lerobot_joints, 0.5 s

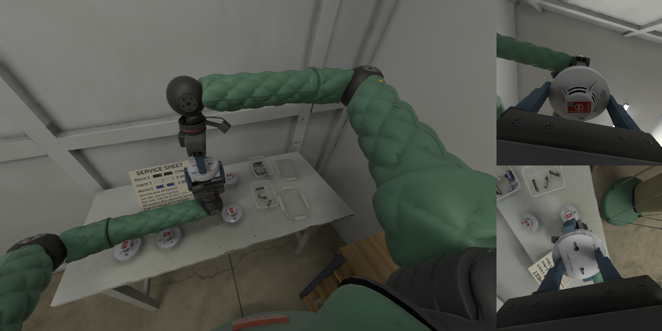R joints 96 33 -87 125 97 -91 9, 568 -1 404, 1 1 -100, -99 10 -1, 57. L joints 55 30 -92 110 -126 -98 97, 568 -1 379, 0 0 100, -1 100 0, 99. Torso joints 754. Base. Head -17 42. Camera 144 -25 759, 70 -22 -68, -29 -96 0
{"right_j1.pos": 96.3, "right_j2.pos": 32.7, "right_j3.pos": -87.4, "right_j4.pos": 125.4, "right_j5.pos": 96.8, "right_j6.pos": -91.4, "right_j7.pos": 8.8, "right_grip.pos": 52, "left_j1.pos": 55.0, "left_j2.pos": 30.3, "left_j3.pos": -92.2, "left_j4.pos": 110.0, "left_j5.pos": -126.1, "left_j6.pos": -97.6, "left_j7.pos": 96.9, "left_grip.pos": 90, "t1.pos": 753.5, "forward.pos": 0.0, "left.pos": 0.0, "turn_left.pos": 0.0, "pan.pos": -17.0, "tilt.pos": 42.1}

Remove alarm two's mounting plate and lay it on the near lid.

{"right_j1.pos": 95.9, "right_j2.pos": 32.6, "right_j3.pos": -86.6, "right_j4.pos": 125.3, "right_j5.pos": 97.1, "right_j6.pos": -91.9, "right_j7.pos": -9.7, "right_grip.pos": 43, "left_j1.pos": 55.1, "left_j2.pos": 30.3, "left_j3.pos": -92.2, "left_j4.pos": 110.1, "left_j5.pos": -125.9, "left_j6.pos": -97.5, "left_j7.pos": 97.0, "left_grip.pos": 81, "t1.pos": 753.1, "forward.pos": 0.0, "left.pos": 0.1, "turn_left.pos": 0.0, "pan.pos": -16.9, "tilt.pos": 42.0}
